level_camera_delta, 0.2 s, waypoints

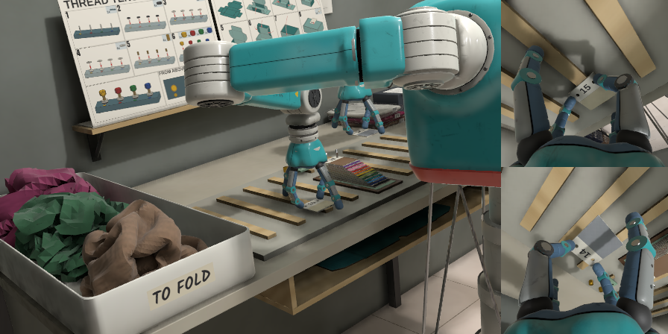R 227 362 1513, 1 100 1, -77 1 -64, 42, tips 0 -27 123, 75 0 122, 0 28 123, -78 0 121. L 70 422 1193, 0 100 1, 77 -1 63, 42, tips 0 26 123, 75 0 122, 0 -29 123, -80 0 120. Base. Camera 456, -4 27 96, 99 13 0

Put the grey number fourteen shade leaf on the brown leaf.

R469491455500501500485t500514495i500500500m500480492r503500501 L500501500500500500486t500487495i501500500m500521492r500500500 B500500500
